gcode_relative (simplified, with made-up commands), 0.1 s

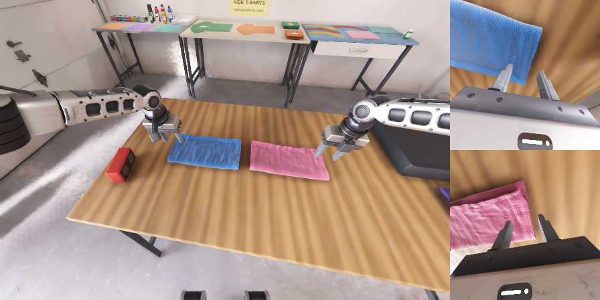R 505 -363 62, 10 6 -99, -16 -98 -7, 52. L 586 203 61, 19 -10 -98, 12 99 -8, 52. Base. Head 0 48. Camera 119 0 519, 67 0 -74, 0 -100 0

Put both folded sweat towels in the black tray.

T1 G91 G1 X-0.1 Y1.1 Z-3.1
T2 G91 G1 X0.0 Y0.0 Z-3.0 A0.0 B0.0 C-0.5 S51.9
